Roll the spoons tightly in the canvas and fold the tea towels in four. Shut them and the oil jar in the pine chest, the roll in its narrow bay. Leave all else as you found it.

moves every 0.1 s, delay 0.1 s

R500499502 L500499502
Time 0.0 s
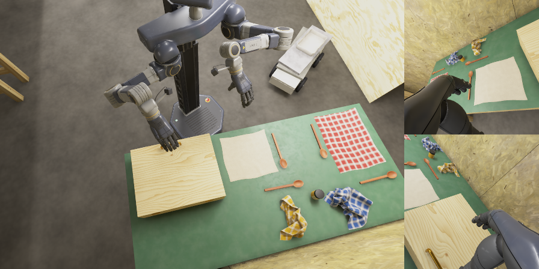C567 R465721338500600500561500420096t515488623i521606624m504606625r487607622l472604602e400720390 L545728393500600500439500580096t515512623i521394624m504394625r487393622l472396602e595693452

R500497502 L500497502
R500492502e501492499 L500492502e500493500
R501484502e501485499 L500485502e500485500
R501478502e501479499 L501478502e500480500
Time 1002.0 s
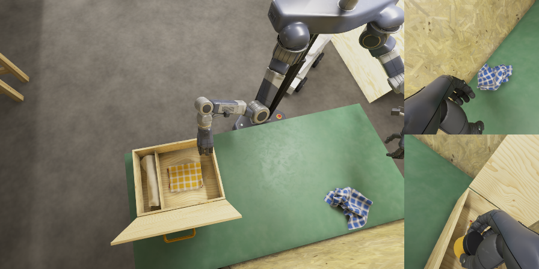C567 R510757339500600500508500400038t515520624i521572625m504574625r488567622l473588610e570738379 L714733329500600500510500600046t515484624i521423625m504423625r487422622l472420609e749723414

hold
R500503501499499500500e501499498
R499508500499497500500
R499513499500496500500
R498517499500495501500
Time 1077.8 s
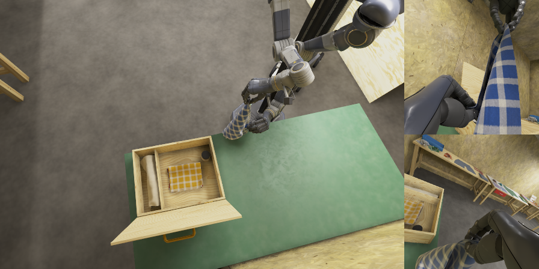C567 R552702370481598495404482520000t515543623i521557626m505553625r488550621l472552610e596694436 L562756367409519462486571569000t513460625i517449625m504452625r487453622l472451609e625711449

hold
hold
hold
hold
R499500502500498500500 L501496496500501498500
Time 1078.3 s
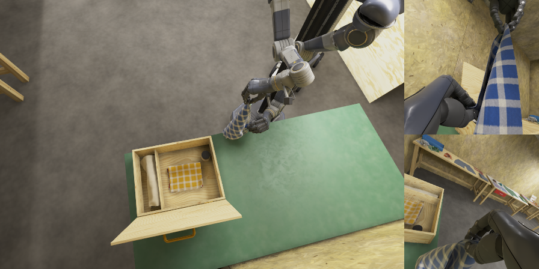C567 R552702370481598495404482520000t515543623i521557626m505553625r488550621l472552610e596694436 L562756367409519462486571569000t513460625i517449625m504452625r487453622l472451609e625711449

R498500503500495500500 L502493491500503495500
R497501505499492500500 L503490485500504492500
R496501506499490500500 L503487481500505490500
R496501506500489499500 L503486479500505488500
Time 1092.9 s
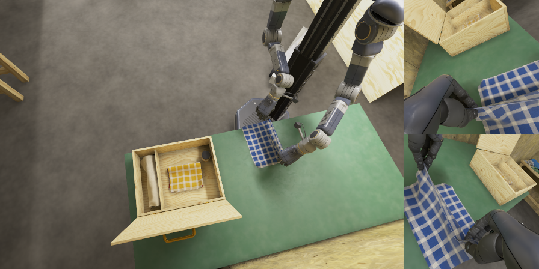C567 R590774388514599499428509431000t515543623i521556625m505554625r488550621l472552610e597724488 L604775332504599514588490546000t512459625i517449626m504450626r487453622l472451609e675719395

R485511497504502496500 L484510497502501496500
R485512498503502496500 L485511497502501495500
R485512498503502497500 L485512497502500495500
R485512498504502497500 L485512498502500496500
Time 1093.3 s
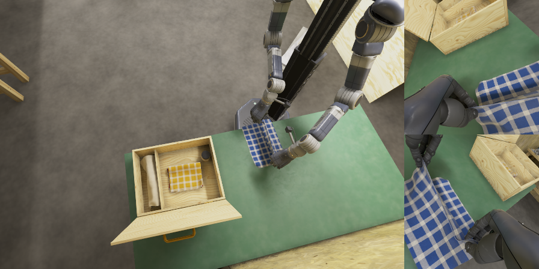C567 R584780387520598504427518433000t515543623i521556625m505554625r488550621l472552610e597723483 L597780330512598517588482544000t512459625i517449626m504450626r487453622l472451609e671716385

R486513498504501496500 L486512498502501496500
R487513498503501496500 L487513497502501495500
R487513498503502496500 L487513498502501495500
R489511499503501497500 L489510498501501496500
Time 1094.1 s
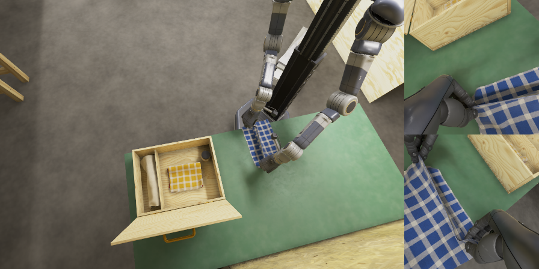C567 R575788384529595511427530438000t515543623i521556625m505554625r488550621l472552610e596720473 L589789328522595522586470541000t512459625i517449626m504450626r487453622l472451609e656708374

hold
R497504501 L497503501500501500500
R494508500500501500500 L494507500
R493509500 L493507500
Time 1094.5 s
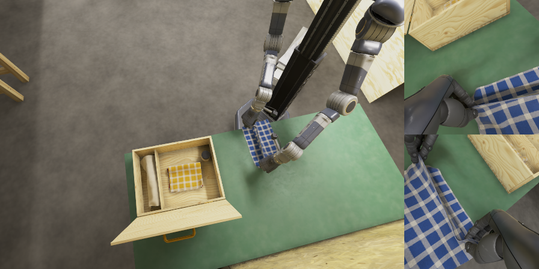C567 R575790384529595511427529438000t515543623i521556625m505554625r488550621l472552610e596720472 L588790328522595522586470541000t512459625i517449626m504450626r487453622l472451609e656708373

R493508501500502500500 L494507500499501501500
R494508501 L495507500
R495508500499501501500 L495507500500501501500
R497506501498501503500 L497505501499501503500
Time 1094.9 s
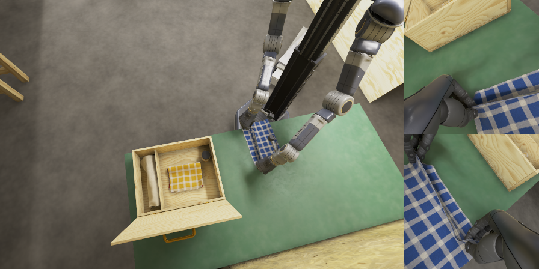C567 R572793384529595510426529440000t515543623i521556625m505554625r488550621l472552610e595719470 L585794327522595521587471540000t512459625i517449626m504450626r487453622l472451609e651706373

R499504502496501506500 L500502502497500507500
R501502503494500507500 L502501502496500509500
R502501503494500507500 L502501502496500509500
R501502503494500508500 L501501502496500508500
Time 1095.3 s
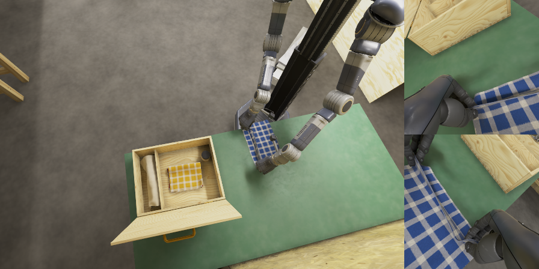C567 R571796384520598503423518439000t515543623i521556625m505554625r488550621l472552610e596721474 L584796327510598517590484541000t512459625i517449626m504450626r487453622l472451609e654710376

R500502502494500507500 L501501502496500507500e511506507
R500501501496499504500 L501500501497500505500
hold
hold
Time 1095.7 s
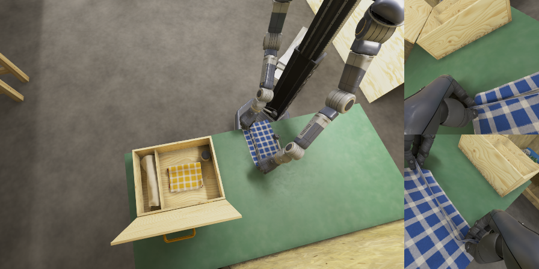C567 R571796383513599497423509437000t515543623i521556625m505554625r488550621l472552610e596722477 L584796327503599513591492541000t512459625i517449626m504450626r487453622l472451609e658712378

R500500502 L500499502
L500499502
R500500502499501502500t502511496i499490497m500497499r500501500l500501500 L500499502499500502500t504483493i503511496m500504497r500498500l500498501
R500500501497501504500t501501500i499497499m499502500r500506500l500505500 L500500501498500504500t503493497i503504498m500500498r500495500l500495501
R500501501496500504500t500494501i500502499m499504500r500509500l499507500 L500500501498500505500t502504500i502493500m500492499r500488501l500490501
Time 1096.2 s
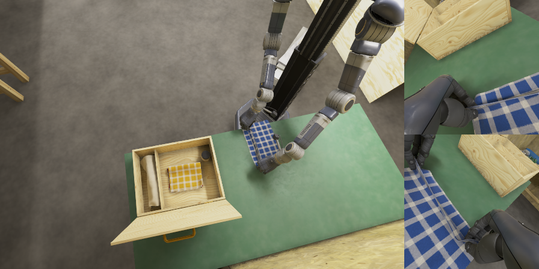C567 R571796383512599497422508438000t515543623i521556626m505554625r488550621l472552610e596722478 L584796327502599512591493541000t513460625i518449626m504450626r487452622l472451609e658712379

R500501501496500504500t500492501i500503499m499505500r500508500l499508500 L499500501498500505500t501500500i501496500m500496500r500494500l500495500
R499501501497500504500t500490501i500505500m500506500r500506500l500506500 L499500501498500505500t502506500i501488499m500490500r500492500l500491500
R499501500497500504500i500505501r500504500l501506500 L499501502498500505500t501503500i501494499m500496500r500498499l500496499
R499500500497500504500t500495500i500505500m500505500r500505500l501505500 L499500501498500504500t501508500i500492500m500493500r500493500l500493500
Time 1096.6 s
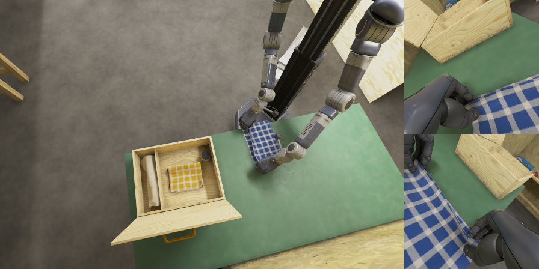C567 R570797383505599491422499438011t515534624i521560625m504560625r488560621l472561610e596722480 L584797326494599509591502541007t515464625i521442625m504442625r487442622l472441610e659714382

R499499500497500503500t500496500i500504500m500504500r500505500l500505500 L499499500498500504500t500504500i500498501m500497500r500496500
R498498499497500503500t500496500i500505500m500505500r500505500l500505500 L498498500498500504500t500507500i500494501m500494500r500493500l500493500
R498499499497500503500t500496500r500504500l500505500 L498499501498500503500t500503500i500498500m500497500r500497500l501496500
R498499500498500503500t500495500i500505500m500505500r500505500l500505500 L497499501498500503500t500507500i500494500m500493500r500493500l501493500
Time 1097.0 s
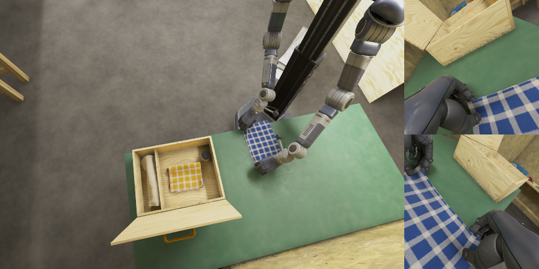C567 R569797382501599487422493438020t515529624i521564625m504565625r488565621l472567610e596723480 L583797326489599506591508541017t515469625i521437626m504437625r487437622l472435610e659715383

R498499500498500503500 L498498500499500504500t500503500i500498500m500497500r500497500l500498500
R498499500498500503500t500494500i500505500m500505500r500505500l500505500 L498498500499500503500t500507500i500494500m500494500r500494500l500494500
R498499500498500502500i500504500r500504500 L498498501499500502500t500503500i500497500m500498500r500498500l500498500
R498498499498500502500t500494500i500505500m500505500r500505500l500505500 L497498501499500502500t500507500i500493500m500494500r500494500l500493500
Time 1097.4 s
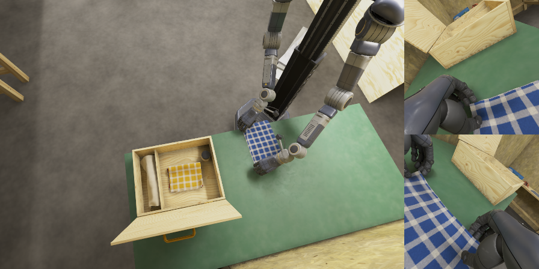C567 R568797382497599484422487438030t515524624i521570625m504570625r488570621l472572610e596723481 L581797325484599504590513541028t515475625i521432626m504431625r487431622l472429609e659715384

R498498500498500502500t500494500i500504500r500504500 L498498501499500502500t500503500i500497500m500497500r500497500l500497500
R498498500t501492500i500505500m500505500r500505500l500505500 L498498500499500502500t500507500i500494500m500494500r500494500l500494500
R498499500499500501500t501496500 L498498500499500502500t500506500
R499499500499500501500t500499500 Lt500506500
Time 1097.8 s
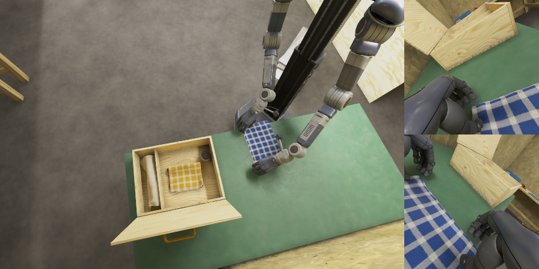C567 R567796381494598482423484439045t515516624i521576625m504576625r487577621l472578610e596723481 L580796325481598503590516541042t515481624i521425626m504425625r487425622l472422610e658715384

hold
hold
hold
R499492502 L499491503
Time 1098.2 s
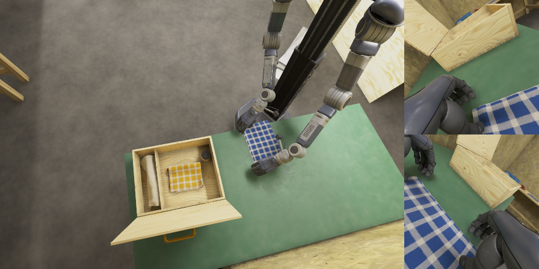C567 R567796380493598481423483439046t515516624i521577625m504577625r487578621l472580610e596723481 L580796325480598503590517540047t515485624i521423626m504423625r487423622l472421610e658715384

R497483502 L498483504t501501500
R494475503500499501500 L496474506499500501500t500499500
R491470505500498501500 L494469511t500498500
R486468507500495502500 L492468515498500500500
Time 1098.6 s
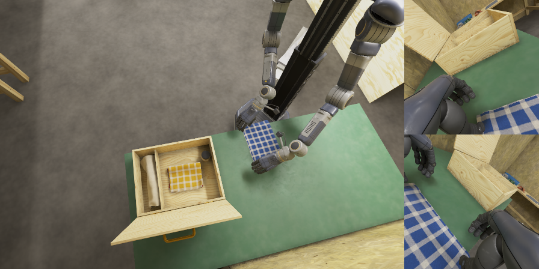C567 R565787381493598481424482438046t515516624i521577625m504577625r487578621l472580610e595723485 L578786327479598502590518540047t515485624i521423626m504423625r487423622l472421610e663717388

R482470508500493502500 L490470519498500500500
R480472509500492502500 L488471522498501501500
R479472510500492503500 L487472524498501501500
R479473511500492503500 L487473526498500500500
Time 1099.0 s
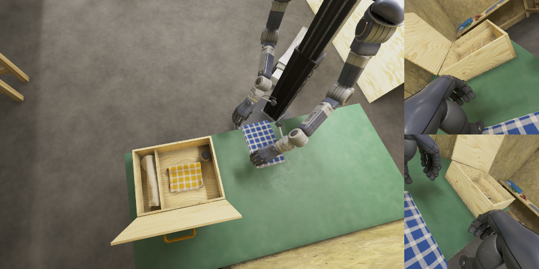C567 R556774385492598480432480429046t515516624i521577625m504577625r487578621l472580610e594724491 L573774335479598499590520539046t515484624i521423626m504423625r487423622l472421610e666720395

R479474511501493503500 L488474526497500500500
R481475511501493502500 L489475527
R483477512500493502500 L490477529498501501500
R483478512500494502500 L491478530498500501500
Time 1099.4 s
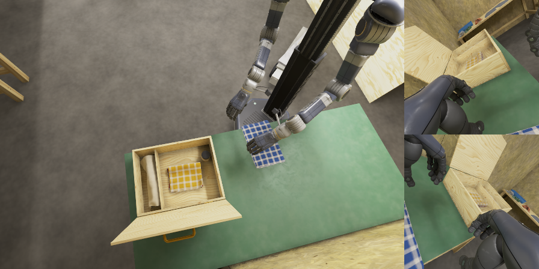C567 R548763389491598480441478422046t515516624i521577625m504577625r487578621l472580610e594724494 L568763346478597495590522538046t515484624i521423626m504423625r487423622l472421610e666723403

R484478512500494502500 L491478531498500500500
R485478512500494502500 L491478531498500500500
R485478512500494502500 L491479531
R485478512500494502500 L492479531499500501500
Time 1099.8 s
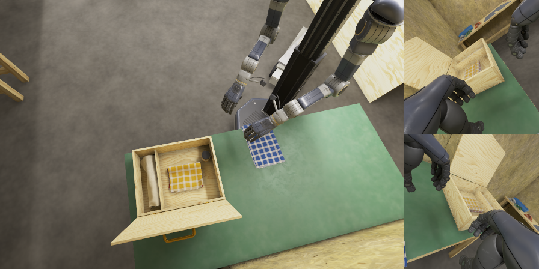C567 R540754394490597479449477417046t515516624i521577625m504577625r487578621l472580610e594724494 L564754360478597493590523538046t515484624i521423626m504423625r487423622l472421610e666724409

R486479512500494502500 L492479530498499501500
R489483510500495502500 L494483525
R492488507500496502500 L496488518499500500500
L498493509
